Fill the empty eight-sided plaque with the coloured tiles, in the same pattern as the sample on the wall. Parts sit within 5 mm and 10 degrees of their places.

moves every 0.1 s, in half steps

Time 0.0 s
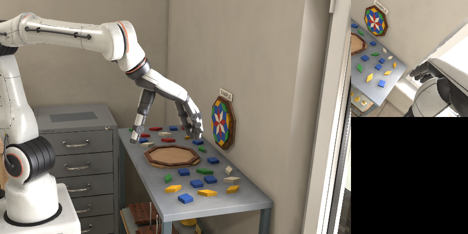C517 R495593510500600500591500540136t521485675i530648677m506649678r482650673l460647646e375535537

hold
B501505500
B503517500
B505533500
B507545500
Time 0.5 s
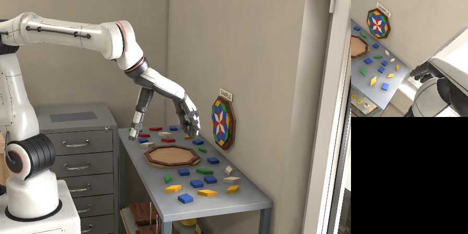C517 R493593519499600501591500540136t521485675i530648677m506649678r482650673l460647646e373534544

B508551500
B508551500
B506542500
B504528500
B502514500
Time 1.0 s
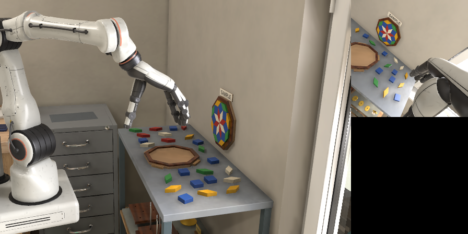C517 R487593541500600500591500540136t521484675i530648677m506649678r482650673l460647646e366535567

hold
hold
hold
hold
hold
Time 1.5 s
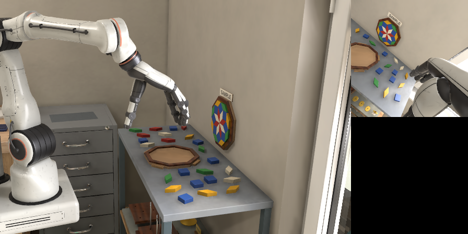C517 R487593540500600500591500540136t521484675i530648677m506649678r482650673l460647646e366535568

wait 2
Ri499500500m500493500r500499500
Ri496500500m500459494r500474501l501492504
Ri494500500m501425465r501433485l504456508
Ri493500499m503431440r503415443l509417484
Rm504464441r503445429l509424442
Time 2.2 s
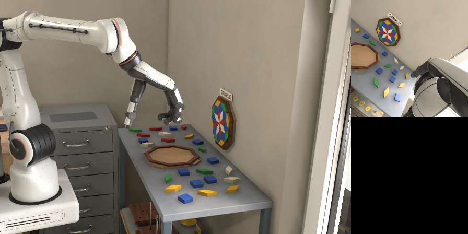C517 R487593540500600500591500540104t521484675i523647677m507572640r484575649l464591651e366535568

Rm502490467r502482446l505464438
Rm500498488l500496462
R500500500r500500493l501501491
R501500503t500502500i500499500l501500495
R502500514500498500500t500507501i500494500
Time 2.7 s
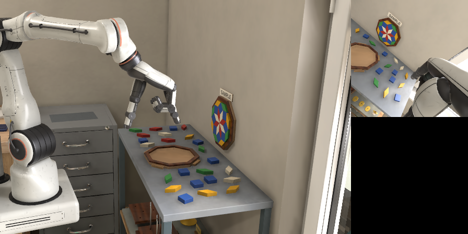C517 R487593541500600500591500540095t522485675i521641678m509562606r486557595l470555588e366535568

R504500533t500512501i500492500
R508500557502496501500t500515501i500492499
R511500579502492501500t500513500i500491499
R512500590502492501500t500512500i500489500
R512500599504492502500t500512500i500488500
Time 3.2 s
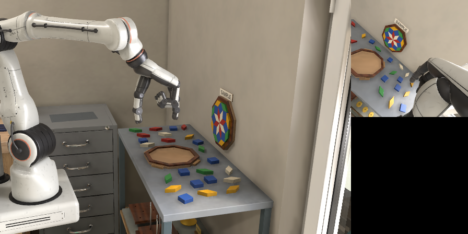C517 R489593557498600500589501545067t522506677i521626678m509562606r486557594l470555585e363535564

R512502604504490502500t500512500i500488500
R512504604504490500500t500510500i500489495
R510504603506490501500t500509495i500488486
R508504604506490501500t500509489i502488480
R508506604506492501500t500509484i502490485
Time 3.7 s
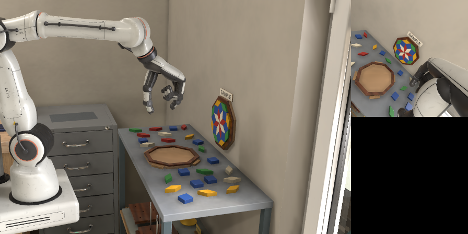C517 R492594585495600502585503553037t522524671i522603663m509562606r486557594l470555585e367534556

R504506602506492501500t500504491i502490494
R502508601506490501500t501505490i500497499
R501508603506490501500t502509493i501496500
R498510601506490501500t500504499i500498499r500500499
R495512602506490501500t499505502i501491497m500500497r500500497l501501497
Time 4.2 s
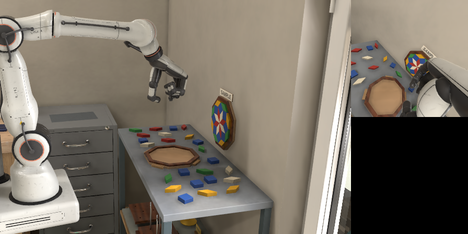C517 R493596611493600504580503559022t523535656i524595657m509562606r486557594l470555585e376532554

R492514599506490501500t500499498i500498500m500500499r501500500l501500500
R488516599506490501500t501500497m500500501r500500501l500500501
R483516599506490501500l500500501
R479518599506490501500t501505499
R476520595508490502500t501509497i501494497m500500498r500500498l501500498
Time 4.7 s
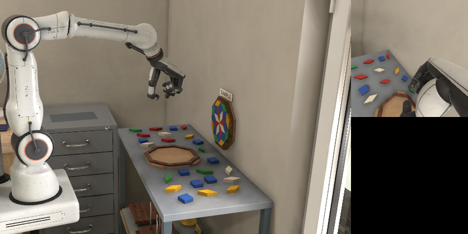C517 R489601641491599505573503568019t523537655i524593657m509562605r486557594l470555585e386531557

R472524595508488502500t501504500i500501500m500501500r501500500l501500500
R466526593505488503500i499502501m500500501r500500501
R463528591505490503500i499503501r500500501l500500501
R461530586508490502500
R456534583508488502500
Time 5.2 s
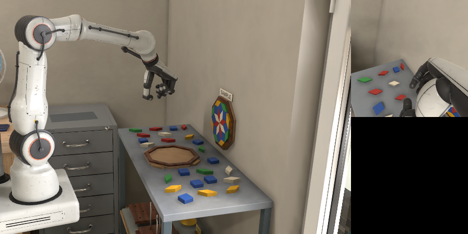C517 R480609666488599507566503575015t524541655i524593656m509562606r486557594l470555585e394532564

R452538581505488503500
R452542577505490503500
R449546573507490503500
R446550570507490503500
R448556566505490503500
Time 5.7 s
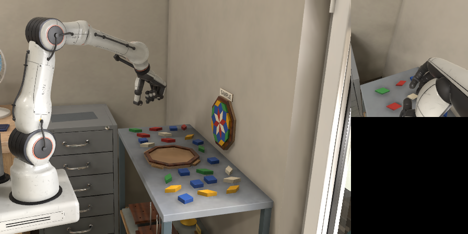C517 R467621688484598509557502582015t524541655i524593656m509562606r486557594l470555585e399534573

R450562562505492503500
R453570555505492503500
R459576549505492503500
R470576534
R478576523504498500500
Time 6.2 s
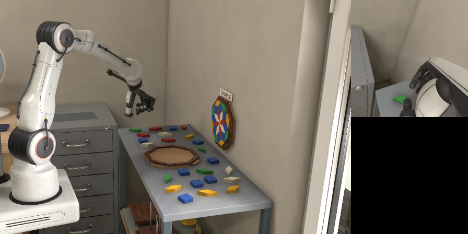C517 R455640702482598509551502586015t524541655i524593656m509562606r486557594l470555585e404537584

R488558512504498500500
R496542503
R501518498
hold
hold
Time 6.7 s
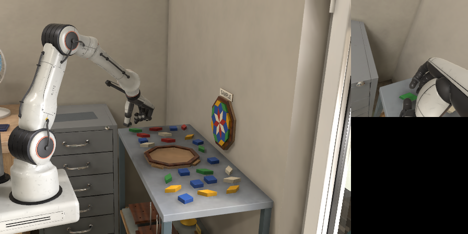C517 R453650705482598510550500587015t524541655i524593656m509562606r486557594l470555585e406539588

hold
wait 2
R500498496
R500496496
hold
hold
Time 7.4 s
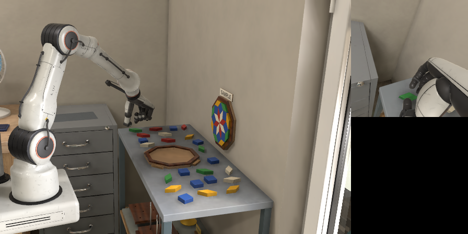C517 R454649704482598511550500587015t524541655i524593656m509562606r486557594l470555585e406539588

hold
R501500498t500498500i500502500
R503504499
R504506500
R506508501500502500500
R506506501
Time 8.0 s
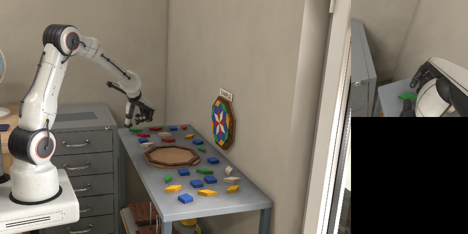C517 R455651705482598510551500586018t524539655i524595656m509562606r486557594l470555585e407540589

R504506500
R504506500
R506508501
R505508503500502500500
R504508502
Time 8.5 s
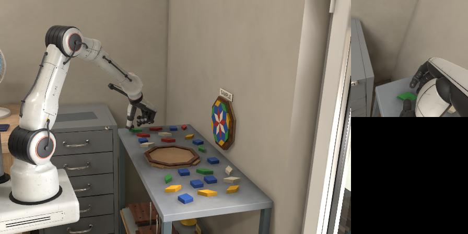C517 R456654706482598510552501586018t524539655i524595656m509562606r486557594l470555585e408541591

R501508498
R499508497
R499510497
R499510497
R499508497
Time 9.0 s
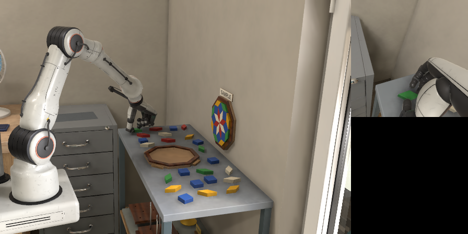C517 R457657706482598510552501586018t524539655i524595656m509562606r486557594l470555585e409541592

R499506497
R499504497
R499502497
R498502499
R498502499
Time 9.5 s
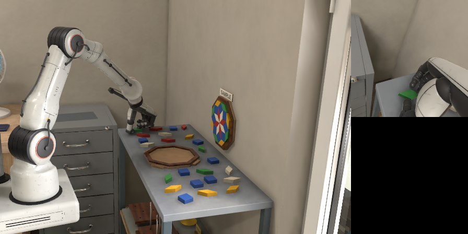C517 R456658706482598510552500586018t524539655i524595656m509562606r486557594l470555585e409542593

R499498497
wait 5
R501488498501500498500t500501500i500499500
R501478498t500502500m500500499
R499482497t500505499i500497499m500500497r500501497l500501497
Rt500506498i500495498m500499495r500500496l501501496
Rt500503500i500496500m500500501r500500501l500500501
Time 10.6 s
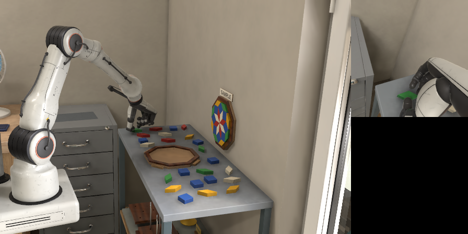C517 R457656706483598511552500586012t524543654i525592655m509561602r486557591l470556582e408541592

Rt500506501i501492501
Rt500507501i501490501
Rt500508500i501495500
Rt500498499i500499499l501500500
Rt501500497i501497497m500500498r500500498l501500498
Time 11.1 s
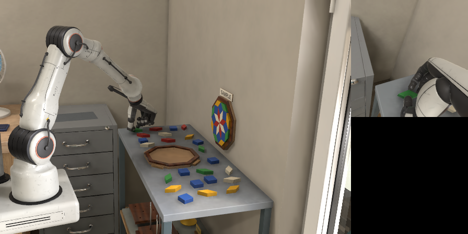C517 R457656706483598511552500586005t524548656i525587658m509561605r486557594l469556585e408541592

Rt501502497i501494497m500500495r500500496l501501496
Ri500496498r500500496
Rt500505498i500495498m500500495r500500496l501501496
Rt500506498m500500496r500500496l501501497
Rm500500496r500500496l501501497
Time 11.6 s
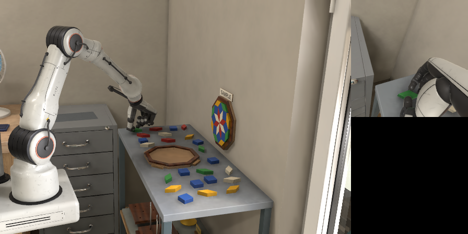C517 R457656706483598511552500586007t525545654i525586656m509562598r486557588l470557579e408541592

Rm500500496r500501496l500501497
R499494497m500500496r499501496l500500497
R500480496m500500496r499501496l500501497
R504464491m500501496r499501497l500501497
R520456472
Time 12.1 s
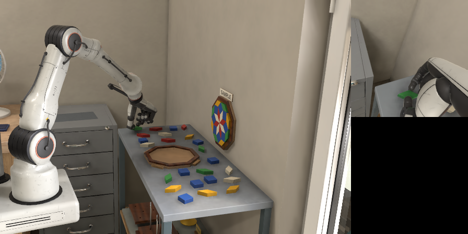C517 R457653705482598511552500586007t525546654i525586657m509562592r486558582l469559574e407540590

R538458449m500502498r500502498l500501498
R554474430500498500500
R560490422
R564498418
R563500419500498500500
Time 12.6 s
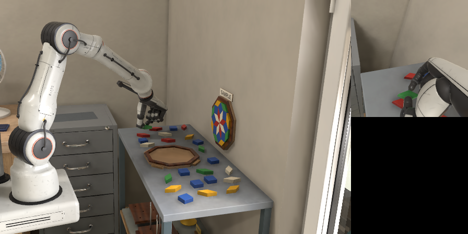C517 R471646687483598511551499586008t525546654i525586657m509564589r486560580l469560572e408537581

R562500417
R562498417
R562500417497498501500
R564502418
R563500420
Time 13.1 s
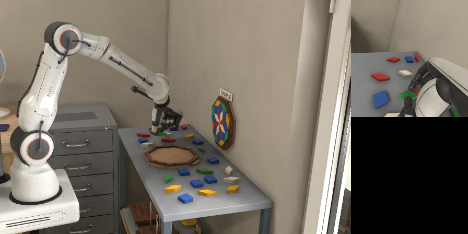C517 R488647665483598511550499587008t525546654i525586657m509564589r486560580l469560572e412537575

R561500420
R556500425498498499500
R549504435
R533508454
R520510472
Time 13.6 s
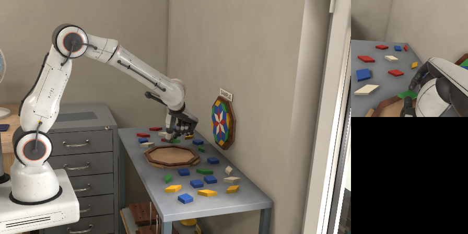C517 R501647648483598511549499587008t525546654i525586657m509564589r486560580l469560572e418538571

R509506486
hold
hold
R498498499
hold
hold
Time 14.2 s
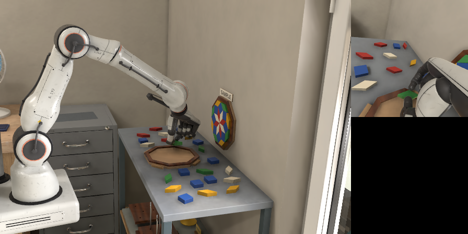C517 R503649646483598510549500587008t525546654i525586657m509564589r486560580l469560572e419538571

R498498499
R497498501
hold
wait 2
R497498496502498501500
R494500495501498503500
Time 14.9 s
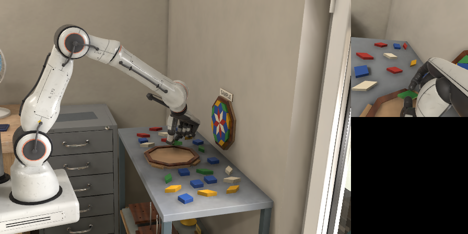C517 R503649646482598510549499587008t525546654i525586657m509564589r486560580l469560572e419539571

R494504495501498503500
R495508496
R497510496
R499510497
R498508499
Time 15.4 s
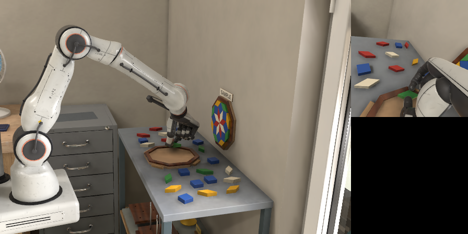C517 R502651646481598511547500588008t525546654i525586657m509564589r486560580l469560572e420539572

R498508499
R500508500
R501506503t500504498i501495498r500501499
R501500503t500502499i500498499
Rt500499500i500501500r500499500
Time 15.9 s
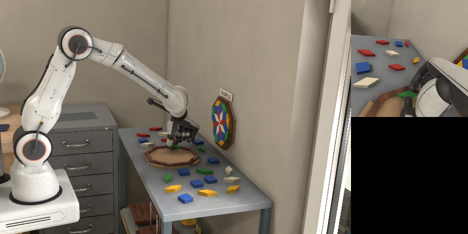C517 R502653646481598511547500588008t525545654i525586657m509564589r486561579l469560572e422540572

Rr500499500
R498498499t500498500i500502500
Rt500497500i499505500m500499506r500498503l501498505
Rm500499508r500498509l500498504
Rm500500508r500499507l501497508
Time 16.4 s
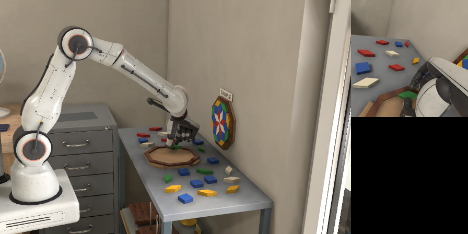C517 R502653646481598511547500588012t524543654i525590657m509563593r486558582l469558575e422540572

R498488490500502500500m500500508r500499504l500499505
R496474480500506500500t500499500m500499507r500500503l500501504
R494472453500516500500t500498500i500501500m500499505r500500503l500500502
R493484423500528500500r500500503l501500502
R491494403500534500500i500501500m500500502r500500503
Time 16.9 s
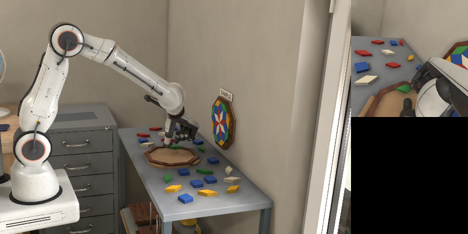C517 R502649639482598512555500584015t524541654i524592657m509562604r486557590l469557582e414536567

R490498393500536500500r500500503l501499502
R489498395498538499500
R489500395497538501500
R489500395497536501500
R488502392497536501500
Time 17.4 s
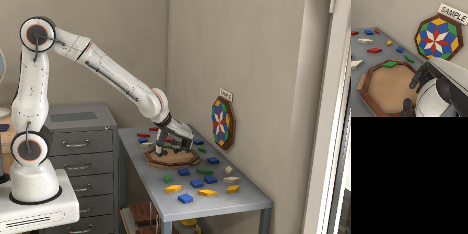C517 R499649609489597520583498556016t524540654i524593657m509562605r486557593l470556584e396532559

R489502390496538500500
R490502393495536502500
R490502402496534503500
R491504409497532501500
R494506430496524500500
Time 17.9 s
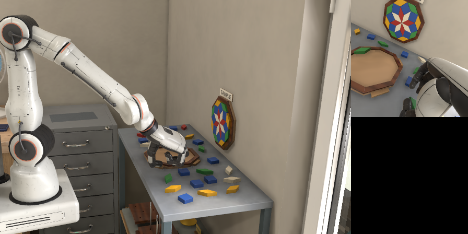C517 R496649582495597523597499525016t524540654i524593657m509562605r486557593l470556584e383532558

R495508455495514502500
R498508477496508503500
R500504491497502501500
hold
hold
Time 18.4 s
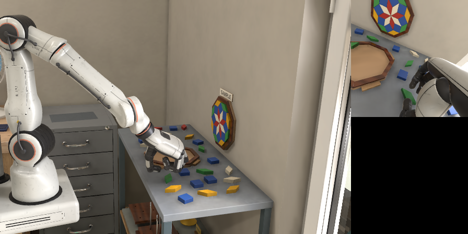C517 R496650575496598522598500518016t524540654i524593657m509562605r486557593l470556584e381532558

hold
R500500500
hold
R502502501
hold
hold
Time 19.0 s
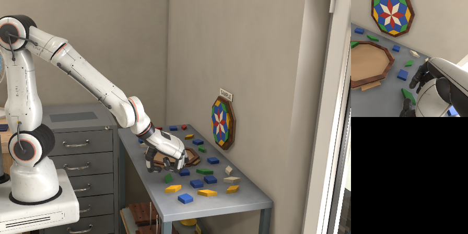C517 R496651576496598521598500519016t524540654i524593657m509562605r486557593l470556584e382532558

hold
R508514497500502500500
R514528494500504500500
R512526494500504500500
R504514497t500503501i500497500
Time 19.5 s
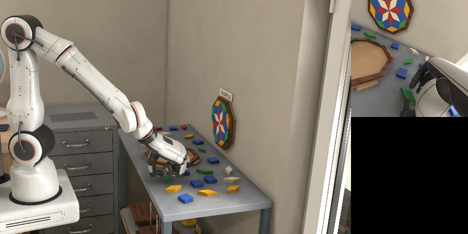C517 R498655575496598521599500517016t524540654i524593657m509562605r486557593l470556584e387531557

R500504500t500509500i501491500
R499502502t500512500i501488500
Ri501494500
Rt500496499i500498498
R498502499t501498497i501496497m500500498r499500499l500500499
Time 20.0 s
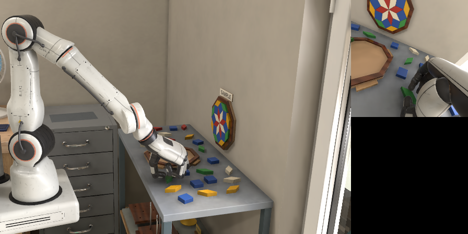C517 R498656575497598521599500517006t524546656i525586658m509562605r486557593l470556584e387531557

Rt501501497i501494497m500499495r499500496l500500496
R500496500t500505498i501494498r500500496l501501496
R500482500m500500495r500500496l501501496
R503466508t500506498i501494498m500500495r500500496l501501497
R514458531500498500500m500500496r500501496l500501497
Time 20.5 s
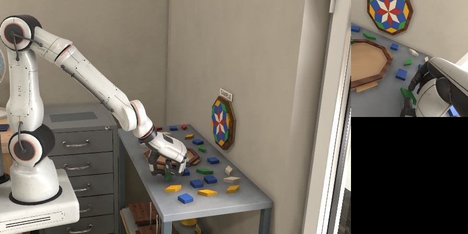C517 R499652576497598521599500517007t524544654i525584657m509561598r486557588l470557579e385531557

R526460557500496500500m500500496r500501496l500501497
R535474579500494500500m500500496r500501496l500501497
R539490590500494500500m500500496r500501496l500501497
R540498597503494499500t501506498m500501497l500501497
R540498597503494499500m500501497r499502498
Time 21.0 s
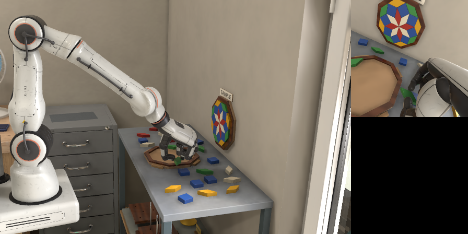C517 R508647597495598520598501521008t524544654i526584657m509562591r486558581l469559574e393532558

R539496594503494499500
R540496597504494497500m500502498r499502498
R534500585504494497500
R531500575504496497500
R523504553504498497500
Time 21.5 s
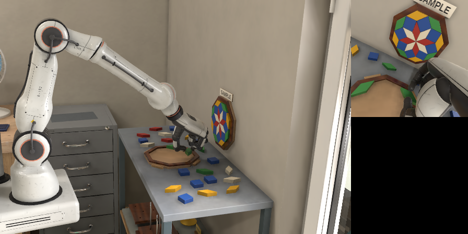C517 R518647620494598520596501527009t524544655i526584657m509564588r485560580l469559572e407534564

R513508533503498499500
R504506515
hold
hold
R499498497501500498500
